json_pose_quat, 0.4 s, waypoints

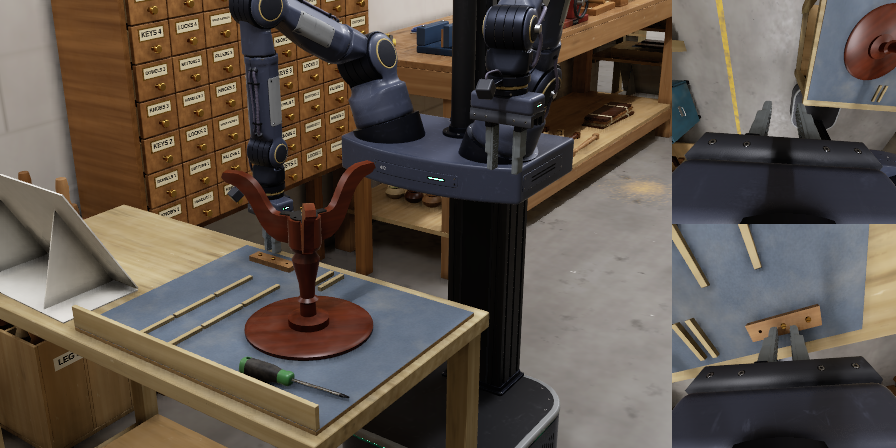R 353 -260 53, 1 0 -100, -19 -98 0, 17. L 439 356 378, 0 0 -100, -1 -100 0, 34. Base. Camera 1725 1027 848, -72 -58 -37, -62 79 -3
{"right": {"position": [0.353, -0.260, 0.053], "rotation": [0.000, -0.996, 0.094, -0.003], "gripper": 0.017}, "left": {"position": [0.439, 0.356, 0.378], "rotation": [0.000, 1.000, -0.003, 0.001], "gripper": 0.034}, "base": [0.000, 0.000, 0.000]}

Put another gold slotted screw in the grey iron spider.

{"right": {"position": [0.355, -0.259, 0.032], "rotation": [0.000, -0.995, 0.095, 0.003]}}
